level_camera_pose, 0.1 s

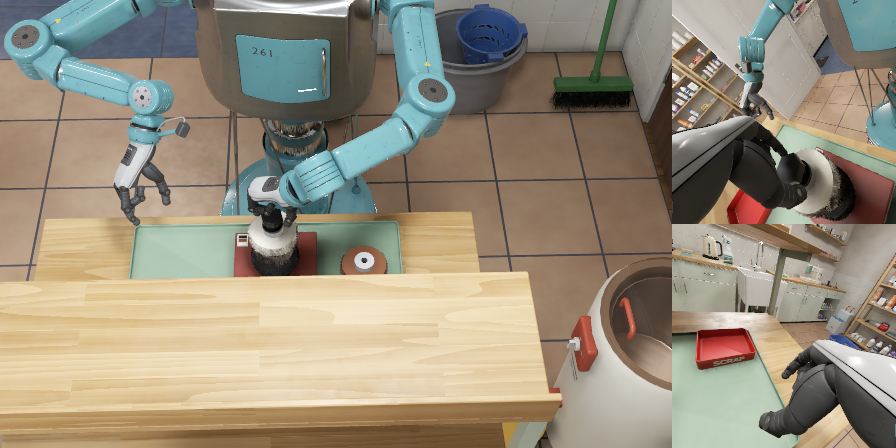R -352 1434 1028, 29 91 -31, -74 0 -68, 37, tips 15 11 124, 15 83 125, 6 44 74. L -107 1379 975, 0 100 1, 92 1 -38, 30, tips 15 -16 124, 15 -78 126, 7 -43 74. Base. Camera 1572, 1 82 57, 100 -1 0
R412859507529591469426500432037t500500500i500500500m500500500 L473845494500600501592501462030t500500500i500500500m500500500 B500500500

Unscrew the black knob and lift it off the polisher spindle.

R412859507529591469426500432038t499500500m500500501 L473845494500600500581500442023t500496500i500506500
